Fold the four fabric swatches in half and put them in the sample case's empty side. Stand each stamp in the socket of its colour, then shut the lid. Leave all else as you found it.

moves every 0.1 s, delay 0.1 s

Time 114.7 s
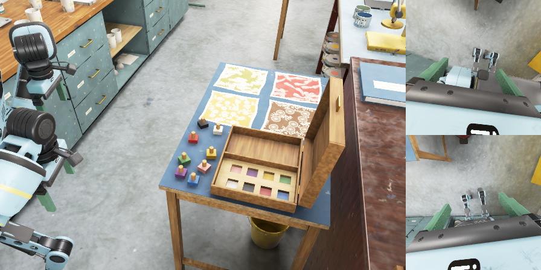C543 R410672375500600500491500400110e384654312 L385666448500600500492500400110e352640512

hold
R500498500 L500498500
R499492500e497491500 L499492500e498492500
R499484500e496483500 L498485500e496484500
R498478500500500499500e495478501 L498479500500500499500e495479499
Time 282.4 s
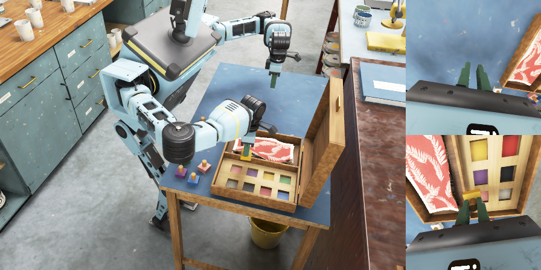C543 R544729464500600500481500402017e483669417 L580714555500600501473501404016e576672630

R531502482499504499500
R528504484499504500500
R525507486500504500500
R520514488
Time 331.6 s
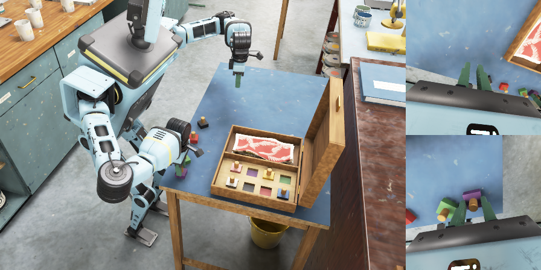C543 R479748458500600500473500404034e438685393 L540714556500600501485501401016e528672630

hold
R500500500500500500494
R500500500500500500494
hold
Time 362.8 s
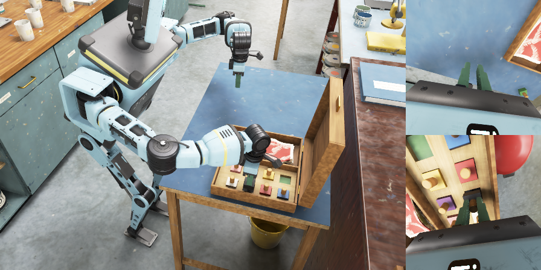C543 R544740438500600499469499405017e470682417 L540714556500600501485501401016e528672630

hold
hold
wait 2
R499502499
R499503499
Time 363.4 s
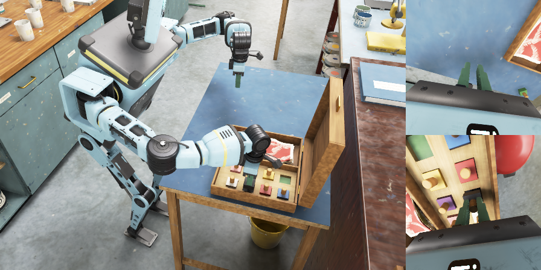C543 R544740438500600500469500405017e470682417 L540714556500600501485501401016e528672630

R499503499
R500503500
R500503500
R500503500
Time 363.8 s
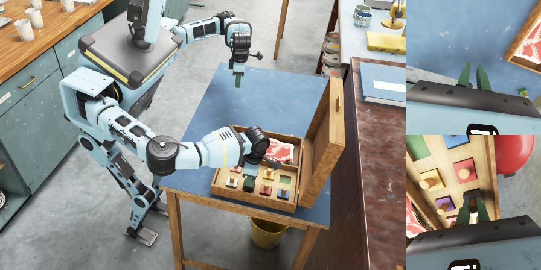C543 R544741438500600500469500405017e470683416 L540714556500600501485501401016e528672630

R500503500
R500503500
R500503500
R500503500
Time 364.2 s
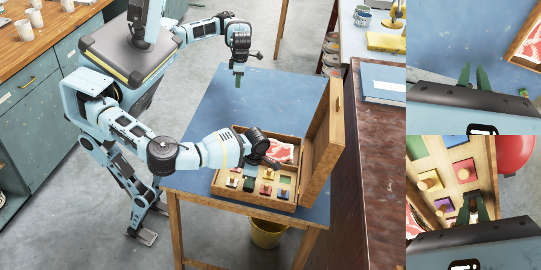C543 R544743438499600500469500405017e470684417 L540714556500600501485501401016e528672630

R500503500
R500503500
R500503500
R500503500
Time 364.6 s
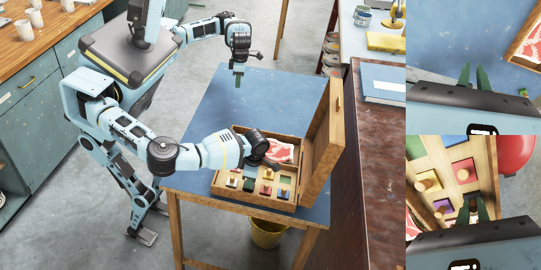C543 R544744438499600500469500405017e470684417 L540714556500600501485501401016e528672630

R500502500
R500502500
R500503500
R500500500
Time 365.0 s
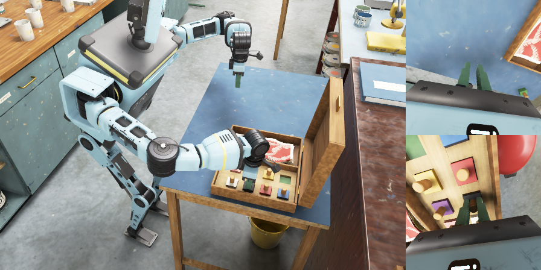C543 R544745438500600500469500405017e470685417 L540714556500600501485501401016e528672630

hold
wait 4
R500500500500500500517
hold
hold
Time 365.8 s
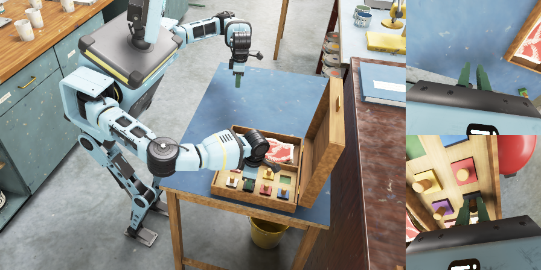C543 R544745438500600500469500405018e470685417 L540714556500600501485501401016e528672630

hold
hold
R500496500
R500489500500500499500
R500482500
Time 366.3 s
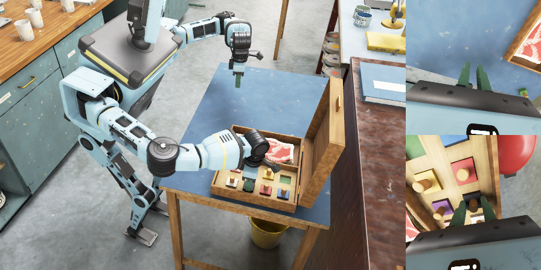C543 R544745438499600500469500405034e470685417 L540714556500600501485501401016e528672630

R500477500
R498475502
R496474503500502500500
R486480508500505500500
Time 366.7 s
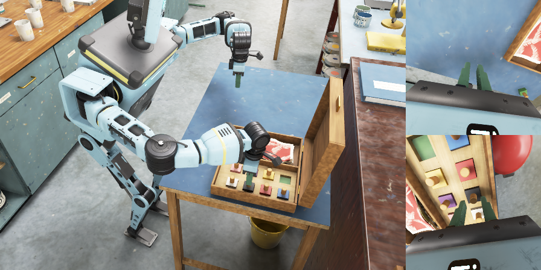C543 R543735438501600500469500405034e469680415 L540714556500600501485501401016e528672630

R476487515500508500500
R469494519500511501500
R467498520500512501500
R466501521500512501500
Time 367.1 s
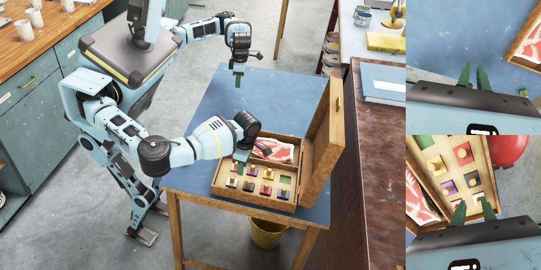C543 R534729444501600500459500409034e465678410 L540714556500600501485501401016e528672630

R466501521500512500500
R466500521500512500500
R466500521501512501500
R467501521501512501500
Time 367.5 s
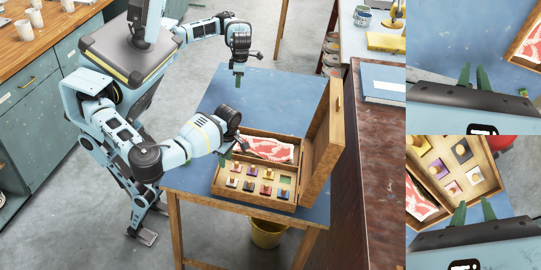C543 R519729453501600499443500418034e459679405 L540714556500600501485501401016e528672630

R467501521500512500500
R466500521500511500500
R466500521501511501500e496499497
R466500521501512501500
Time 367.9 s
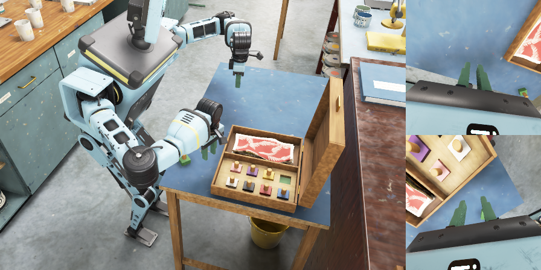C543 R504729462501600499429500429034e456681403 L540714556500600501485501401016e528672630

R466500521500512501500
R467501521500512501500
R468504520500512500500
R474510516500509500500
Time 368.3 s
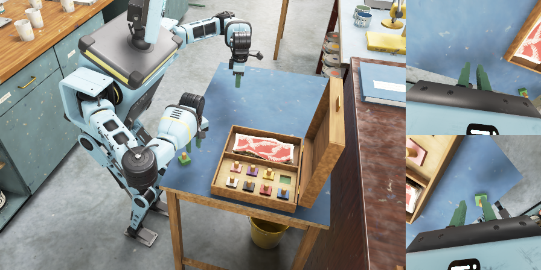C543 R490729471500600499418500443034e455681402 L540714556500600501485501401016e528672630

R482518511501506501500
R491524505
R497526501500501500500
R500525500
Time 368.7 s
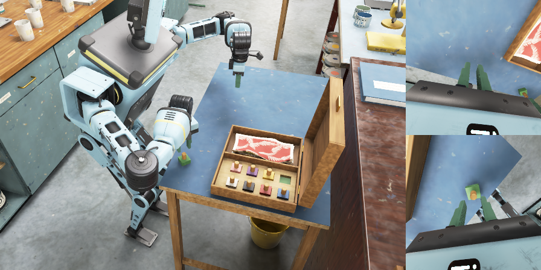C543 R481736476500600500412500452034e456686403 L540714556500600501485501401016e528672630

R500522500
R500518500
R500513500
R500508500
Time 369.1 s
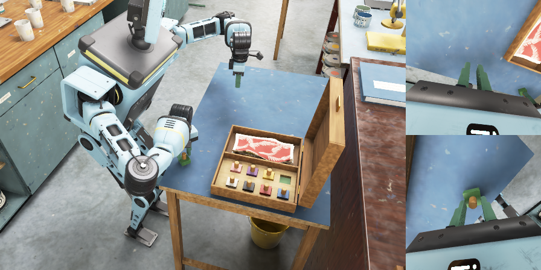C543 R481746476500600500412500452034e454692404 L540714556500600501485501401016e528672630

hold
hold
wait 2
R500500500500500500494
hold
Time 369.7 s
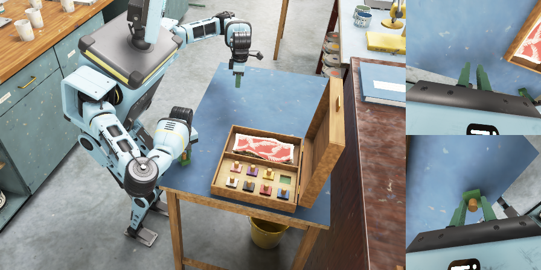C543 R481748476500600500412500452034e454693404 L540714556500600501485501401016e528672630

R500500500500500500494
hold
R500500500500500500494
hold
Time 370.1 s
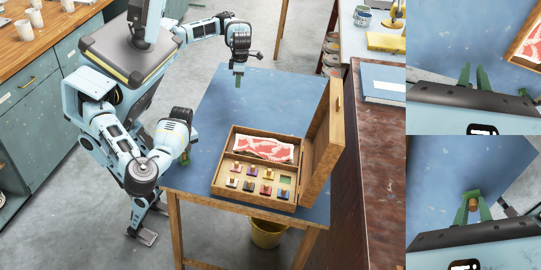C543 R481748476500600500412500452024e454693404 L540714556500600501485501401016e528672630

R500500500500500500494
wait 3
R500500500500500500494
hold
hold
R500495500
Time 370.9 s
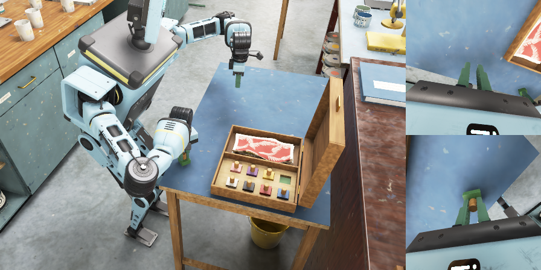C543 R481748476500600500412500452017e454693404 L540714556500600501485501401016e528672630

R500489500500500501500e503490499
R500483500
R500479500
R500477500
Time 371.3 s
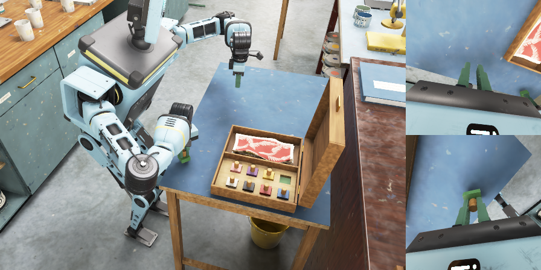C543 R481742476500600500412500452017e455690404 L540714556500600501485501401016e528672630

R500477500
R500478500
R502478500
R508480498500498500500
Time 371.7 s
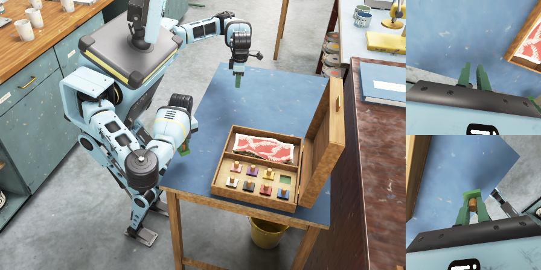C543 R481732476500600500412500452017e456684403 L540714556500600501485501401016e528672630

R515483496500495500500
R523489494500493500500
R529495491500492500500
R532498490500491500500
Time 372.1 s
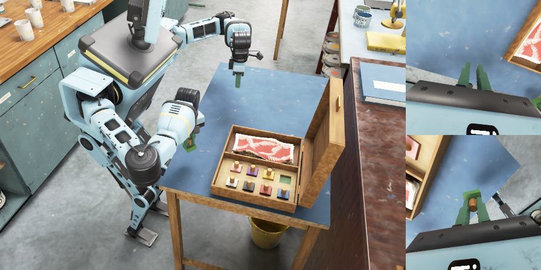C543 R489726474499600500416499445017e458680404 L540714556500600501485501401016e528672630

R533499490500491499500
R533500490500491499500
R532500490500490500500e507495505
R532500490500490500500
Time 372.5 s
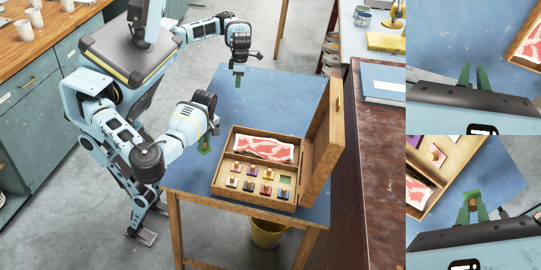C543 R503726469499600500425500434017e460680406 L540714556500600501485501401016e528672630

R533500491500491499500
R533501490500491499500
R532500490500490499500
R532500490499490499500
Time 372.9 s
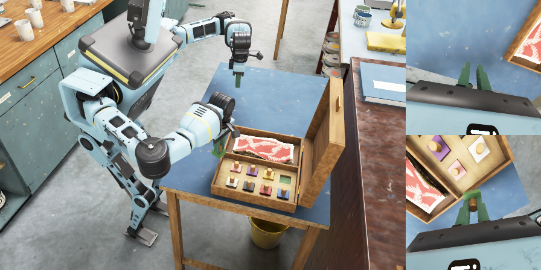C543 R517726465499600500435500424017e464678409 L540714556500600501485501401016e528672630

R533500490499491500500
R533500490500491500500
R532500490500491499500
R532500490500491499500
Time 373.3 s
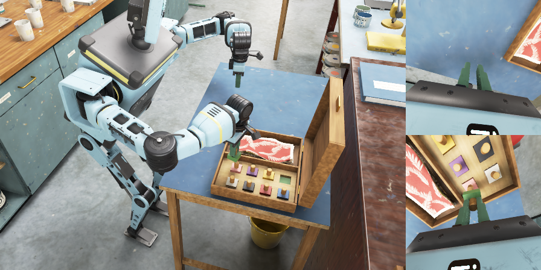C543 R532726461499600500447500415016e470678415 L540714556500600501485501401016e528672630

R532500491500490500500
R533500491500490499500
R532500491499491499500
R530500491499492499500
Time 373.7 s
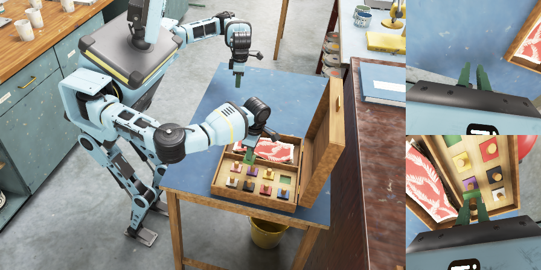C543 R546726457499600500460500408016e476676423 L540714556500600501485501401016e528672630

R527499492500492499500
R521500493500494499500
R515500495500496500500
R508500498
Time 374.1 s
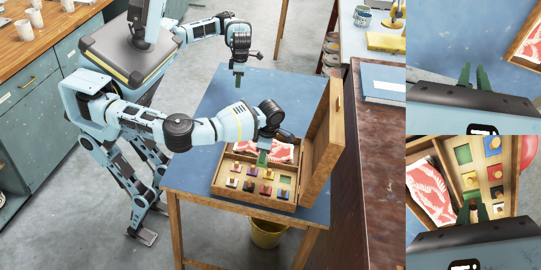C543 R556726454500600500470500405016e482675433 L540714556500600501485501401016e528672630

hold
R500500500499500499500
hold
hold
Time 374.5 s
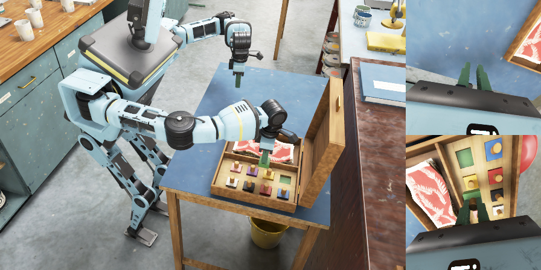C543 R558726453500600499471499404016e483675436 L540714556500600501485501401016e528672630

B501500500
B510501500
R500500500 B524502500
B537504500
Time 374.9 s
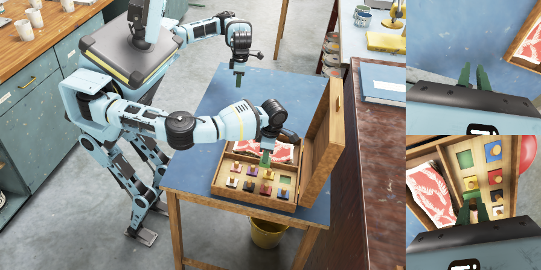C543 R559725453501600499471500404016e484675435 L541713555500600500485501401016e529672630

B540504500
B534503500
B518502500
hold
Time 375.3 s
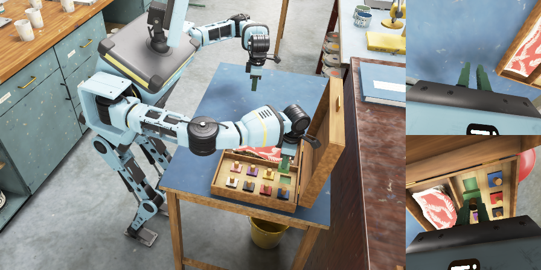C543 R576727447499600500471500404016e499675430 L558714550499600501485501401016e544672625

hold
hold
hold
hold
